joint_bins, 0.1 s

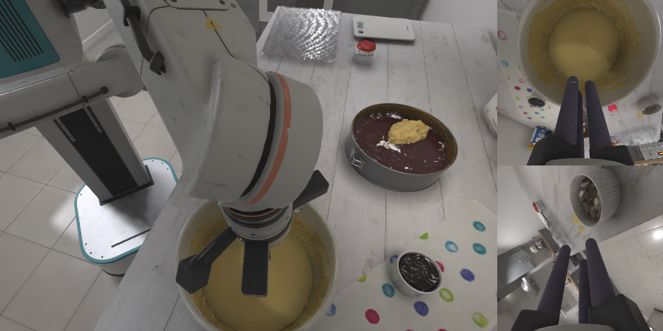R joints 86 -8 82 100 71 32 -119, 299 413 114, -21 80 -57, 58 -37 -73, 30. L joints 127 3 -1 57 17 -86 -37, 754 306 179, -5 11 -99, -88 -47 -1, 15. Torso joints 735. Camera 881 226 551, -56 26 -79, 46 89 -3

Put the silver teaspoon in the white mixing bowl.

128 131 131 132 125 131 129 67 123 124 130 122 130 125 133 21 128
